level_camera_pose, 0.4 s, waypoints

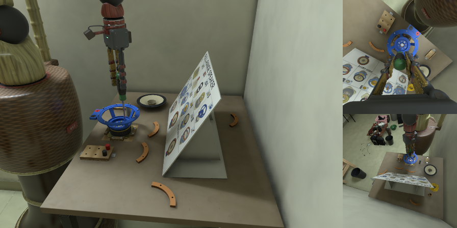R -176 328 806, -1 100 0, -53 -1 85, 31. Camera 539, 0 49 87, 100 1 0
R456582451499600500447499585031

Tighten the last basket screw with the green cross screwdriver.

R456583452500600500544500590022
